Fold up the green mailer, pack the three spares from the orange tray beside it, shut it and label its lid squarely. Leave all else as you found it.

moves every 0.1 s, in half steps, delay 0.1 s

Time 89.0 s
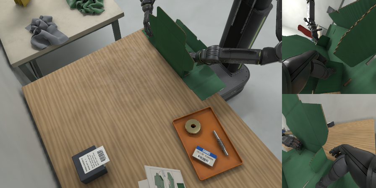C560 R509753507563558449435504424081t512489603i518589604m503590605r489590602l476588586e534704607 L544759443461591485556510417000t521466604i517458604m504462600r491465600l477452591e642701415

R558472569488502546500 L524500488502506501500
R559478564492502547500 L524502485500506503500
R560482560495504546500 L522502484499506504500
R561486556498504546500 L520502483
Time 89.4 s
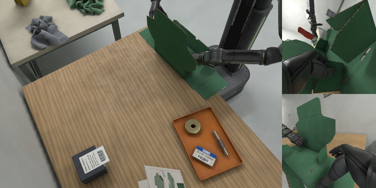C560 R517748519546569443435482426081t512489603i518589604m503590605r489590602l476588586e542697623 L547759441460591487553511416000t521466604i517458604m504462601r491465600l477452591e645700414

R563488552500504547500 L519502482
R563492550502504547500 L516502482498500503500
R562494547504504548500 L514504485498500503500
R562498544507504548500 L510504490
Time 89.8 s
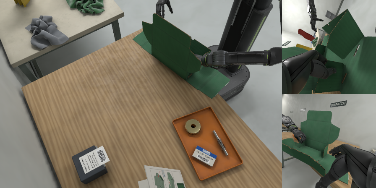C560 R525747528525578442440465428081t512489603i518589604m503590605r489590602l476588586e552690633 L550759438459590487551511415000t521466604i517458604m504462601r491465600l477452591e648699413

R562502541507504548500
R564506538507504548500 L502502497500500503500
R564512535507504548500
R567520528508504549500e649544512
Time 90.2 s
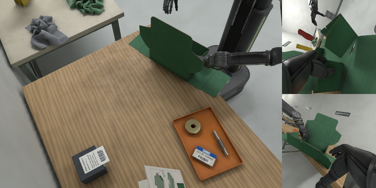C560 R535747535502583444450452428081t512489603i518589604m503590605r489590602l476588586e565690640 L551759437458590486550510414000t521466604i517458604m504462601r491465600l477452591e649699413

R569530522510504547500e695566484
R574544508512502547500e743590440
R578558496514500545500e759590395
R574560488512498541500e726570375
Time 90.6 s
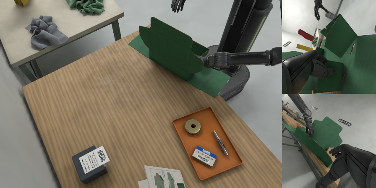C560 R545751539478583448463444426081t512489603i518589604m503590605r489590602l476588586e595700639 L551759437457589486551511414000t521466604i517458604m504462601r491465600l477452591e649698413

R564554485509498534500
R541536488
R520518493503500512500
hold
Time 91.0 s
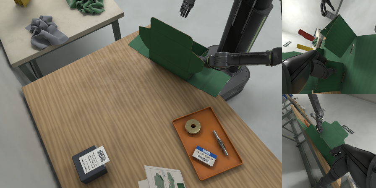C560 R554759537463580452474442423081t512489603i518589604m503590605r489590602l476588586e626709620 L552759437457589486550511414000t521466604i517458604m504462601r491465600l477452591e649699413

R502502501
hold
Lm500508495
hold
hold
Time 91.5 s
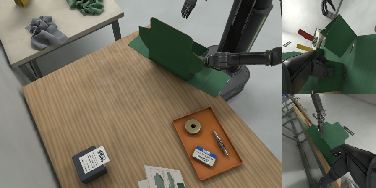C560 R556760537460579453477442422081t512489603i518589604m503590605r489590602l476588586e628709618 L551759437457589486551511414000t521466604i517458604m504462601r491465600l477452591e649699413

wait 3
R469504492504490495500 L499508502
R436506482507480490500 L499512502
R400508473511470486500 L499516502
R377510467513466482500 L497518500
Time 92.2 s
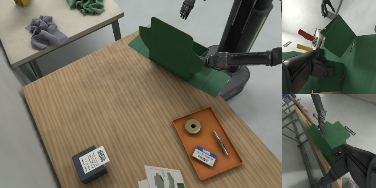C560 R552761535464580452479443420081t512489603i518589604m503590605r489590602l476588586e619711623 L552759437457589486550511414000t521466604i517458604m504462601r491465600l477452591e649699413

R365508463516464482500
R361504458518464483500 L500520500
R368494449514466488500 Lt499462475i499519490m500503500
R381486438510472493500
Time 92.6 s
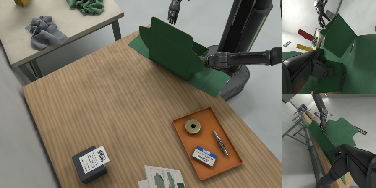C560 R533763529482586453491451413081t512489603i518589604m503590605r489590602l476588586e583716627 L551760437457589486551511414000t521466604i517458604m504462601r491465600l477452591e649699414

R400478427506474502500
R417476418503472510500
R439480412501468518500
R462484411500466523500
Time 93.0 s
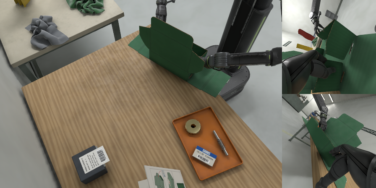C560 R516761518490589455505455411081t512489603i518589604m503590605r490589602l476588586e563721615 L551760437457589485551511415000t521463603i517456605m504461603r491465600l477452591e649699413

R486490415502464524500
R508492419504462525500r500502499
R534496425506462522500r500501500
R551496436506464519500
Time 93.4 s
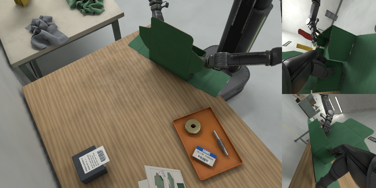C560 R512759505488588453528458414081t512489603i518587605m503590605r490590602l476588586e553724602 L551760437457589485551510415000t521463603i517456605m504461603r491465600l477452591e649699413

R562498457506472512500i501504499
R570498477504480508500
R568500496
R562500507
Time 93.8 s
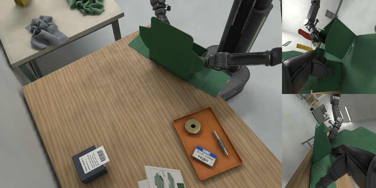C560 R519759497488588454545463419081t512489603i517589604m503590605r490591602l476588586e551725597 L551760437457589486551511415000t521463603i517455605m504461603r491465600l477452591e649699413

R543502510i501502499
R518500503
R479500494
R447498488500502500500
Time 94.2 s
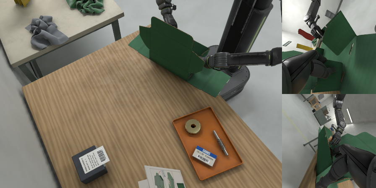C560 R529759498488588454548465420081t512489603i518588605m503590605r490591602l476588586e554725600 L551760437457589486551511415000t521463603i517455605m504461603r491465600l477452591e649699414

R424498495500508497500
R416500509496518495500
R422504534490528490500
R434506551486534489500i500502499
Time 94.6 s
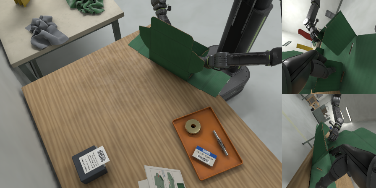C560 R519759497488588454544463418081t512489603i518588605m503590605r490591602l476588586e550725597 L551760437457589486551511415000t521463603i517455605m504461603r491465600l477452591e649699413

R448506553488534489500
R453504540494530491500
R446500519508530489500i500503499
R436496499521532488500i500503499
